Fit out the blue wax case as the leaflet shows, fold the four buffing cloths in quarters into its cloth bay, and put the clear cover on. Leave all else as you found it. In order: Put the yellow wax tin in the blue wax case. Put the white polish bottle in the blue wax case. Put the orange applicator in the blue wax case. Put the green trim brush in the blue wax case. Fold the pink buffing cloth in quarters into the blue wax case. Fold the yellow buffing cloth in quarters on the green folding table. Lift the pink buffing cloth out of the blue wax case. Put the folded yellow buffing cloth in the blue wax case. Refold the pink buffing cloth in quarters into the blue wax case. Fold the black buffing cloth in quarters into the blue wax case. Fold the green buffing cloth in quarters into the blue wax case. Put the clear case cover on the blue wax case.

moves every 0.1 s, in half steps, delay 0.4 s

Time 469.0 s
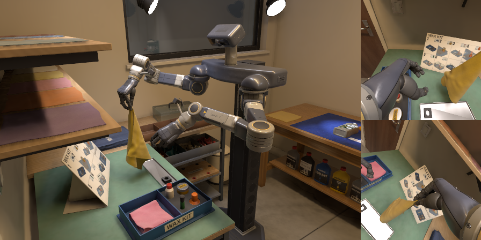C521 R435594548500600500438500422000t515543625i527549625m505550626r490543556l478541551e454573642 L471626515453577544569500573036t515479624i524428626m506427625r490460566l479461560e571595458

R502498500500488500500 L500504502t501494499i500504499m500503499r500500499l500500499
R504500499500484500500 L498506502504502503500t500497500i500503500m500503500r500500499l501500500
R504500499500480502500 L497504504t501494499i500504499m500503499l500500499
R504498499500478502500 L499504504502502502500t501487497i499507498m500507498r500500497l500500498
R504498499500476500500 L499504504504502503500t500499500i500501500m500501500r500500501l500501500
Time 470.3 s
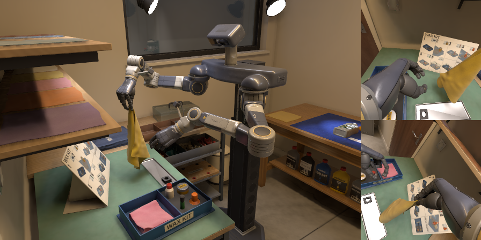C521 R435595547500600500469500405000t515544625i527548625m505550626r490543556l478541551e453580640 L469630516452571551572499569028t515474624i524432625m506431625r490460566l478461560e573602459

R502500500500478500500 L495508505
R504500499500478500500 L495510505504502503500e502508502
R504498499500476500500 L495510505505504505500e504506503
R504498499500476500500 L495508503505504505500e505512503
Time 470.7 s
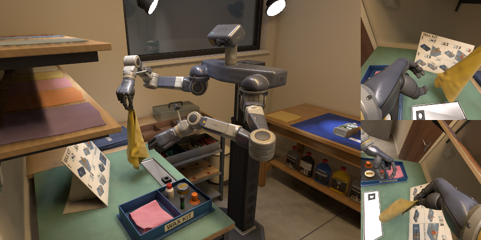C521 R436594546500600500486500401000t515544625i527548625m505550626r490543556l478541551e452581638 L467632518451568555574499568029t515476624i524431625m506431625r490460566l478461560e575606460

R505500497500476500500 L495508505505504505500e503516505
R505498497500476500500 L495510505505502505500e501514504
R504498499500478500500 L495510505505502505500e501512504
R504498499500478500500 L495510505505504505500e501514506
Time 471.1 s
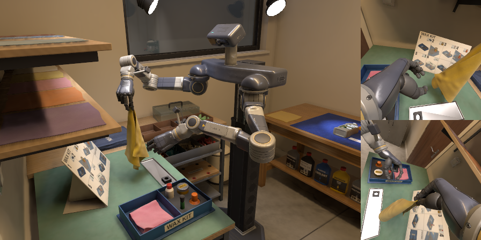C521 R436594546500600500503500400000t515544625i527548625m505549626r490543556l478541551e451583635 L466634518450564558576499565030t515476624i524431625m506431625r490460566l478461560e575608461

R504498499500478500500 L495510505504504503500e501516506
R504500499500476500500 L495510507504504503500e499512504
R504500499500476500500 L495508507505504505500e499510504
R502498498500478500500 L495508505505502505500e499510504
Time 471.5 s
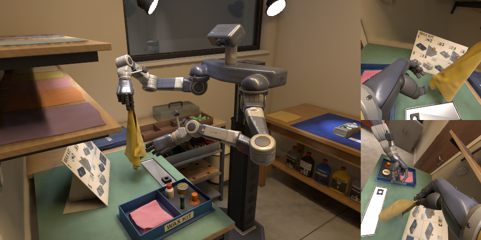C521 R436594545500600500521500402000t515544625i527548625m505549626r490543556l478541551e451583631 L464636520449560562577499564030t515476624i524431625m506431625r490460566l478461560e576612462

R504498499500478500500 L497506504504502503500e499508504
R504498499500476500500 L499504504502502502500e498504502
R504500499500476500500 L500504502502502502500
R505498497500478500500 L498504502504502503500
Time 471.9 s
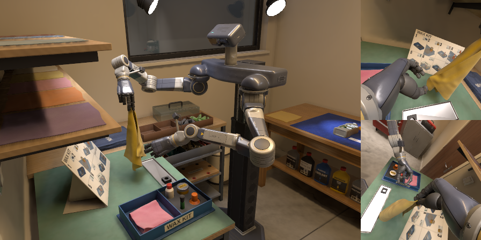C521 R436594545500600500539500408000t515544625i527548625m505549626r490543556l478541551e450583627 L462638521450556566579500561030t515476624i524431625m506431625r490460566l478461560e576614463

R504498499502484500500 L497504504
R504498501502488500500 L499504504502502502500
hold
hold
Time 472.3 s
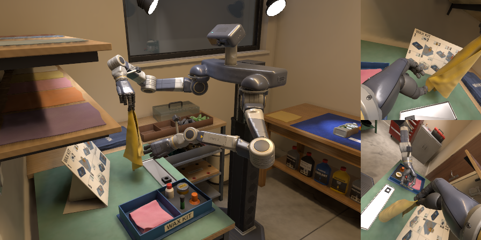C521 R437595544500600500553500415000t515544625i527548625m505549625r490543556l478541551e450582622 L461639521450554567580500560030t515476624i524431625m506431625r490460566l478461560e576615463

L502500502
hold
R502500500
hold
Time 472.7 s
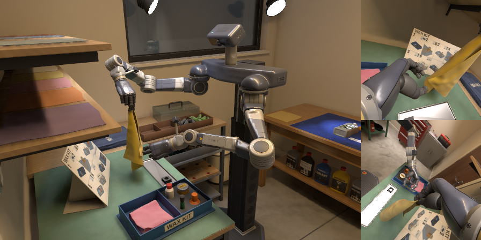C521 R437594544500600501559500419000t515544625i527548625m505549625r490543556l478541551e450582621 L461640522450553568581500559030t515476624i524431625m506431625r490460566l478461560e576616464

hold
hold
hold
hold
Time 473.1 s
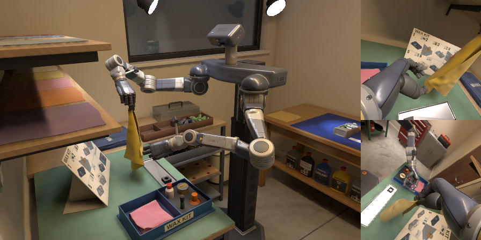C521 R437594544500600501559500419000t515544625i527548625m505549625r490543556l478541551e450582620 L461640522450553568581500559030t515476624i524431625m506431625r490460566l478461560e576616464

hold
hold
hold
hold
hold
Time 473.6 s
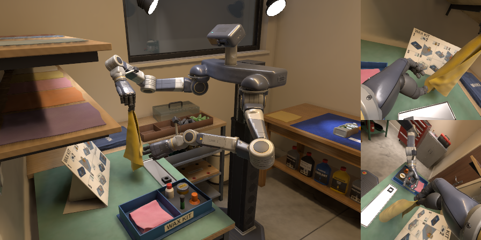C521 R437594544500600501559500419000t515544625i527548625m505549625r490543556l478541551e450582620 L461640522450553568581500559030t515476624i524431625m506431625r490460566l478461560e576616464

hold
hold
hold
hold
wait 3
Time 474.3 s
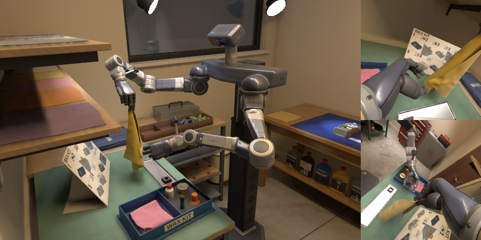C521 R437594544500600501559500419000t515544625i527548625m505549625r490543556l478541551e450582620 L461640522450553568581500559030t515476624i524431625m506431625r490460566l478461560e576616464

hold
hold
hold
hold
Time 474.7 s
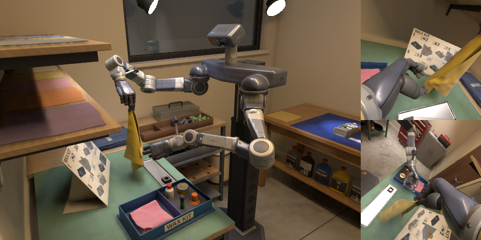C521 R437594544500600501559500419000t515544625i527548625m505549625r490543556l478541551e450582620 L461640522450553568581500559030t515476624i524431625m506431625r490460566l478461560e576616464

hold
hold
hold
hold
